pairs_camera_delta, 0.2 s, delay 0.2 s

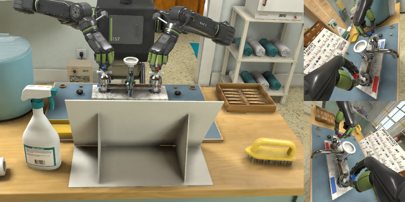R -184 -133 1400, -6 86 50, 77 36 -53, 13, tips 15 30 125, 24 58 126, 7 59 126, -10 40 66, -22 39 60. L 20 -131 1423, -7 87 50, 62 -35 70, 13, tips 15 -31 125, 24 -58 126, 6 -59 126, -10 -40 66, -21 -39 60. Base. Camera 744, 7 -86 -50

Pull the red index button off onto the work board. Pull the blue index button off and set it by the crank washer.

R: position x=+1 y=-2 z=-2 rotation rx=+0.0 ry=+0.0 rz=+0.0 grip=-13 thumb thumb_x=+5 thumb_y=+37 thumb_z=-17 index index_x=-4 index_y=-17 index_z=-8 middle middle_x=-1 middle_y=-16 middle_z=-9 ring ring_x=+0 ring_y=+0 ring_z=-5 little little_x=+2 little_y=+0 little_z=-5 | L: position x=+0 y=-1 z=-1 rotation rx=+0.0 ry=+0.0 rz=+0.0 grip=-13 thumb thumb_x=+4 thumb_y=-36 thumb_z=-17 index index_x=-3 index_y=+17 index_z=-8 middle middle_x=-1 middle_y=+17 middle_z=-10 ring ring_x=+0 ring_y=+0 ring_z=-5 little little_x=+1 little_y=-1 little_z=-5
